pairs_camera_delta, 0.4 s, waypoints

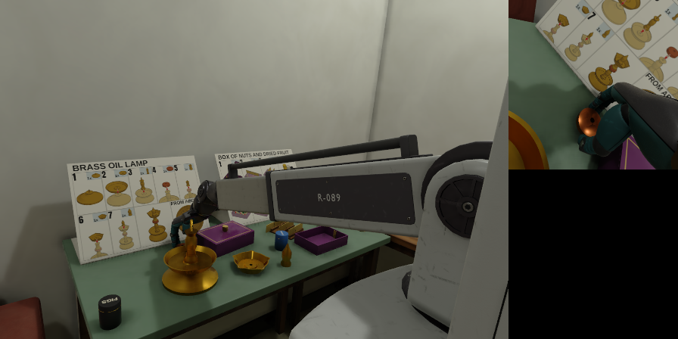R -229 245 996, -6 97 22, -79 -18 59, 50, tips 15 13 122, 23 79 123, 6 78 123, -9 31 78, -18 32 70. Base. Camera 493, 6 -97 -22

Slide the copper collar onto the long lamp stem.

position x=+0 y=+0 z=+0 grip=-5 thumb thumb_x=+0 thumb_y=+2 thumb_z=+0 index index_x=+0 index_y=-7 index_z=+0 middle middle_x=+0 middle_y=-2 middle_z=-1 ring ring_x=+0 ring_y=+0 ring_z=-1 little little_x=+0 little_y=+1 little_z=+1 | base forward=+0 left=+0 turn_left=+0.0
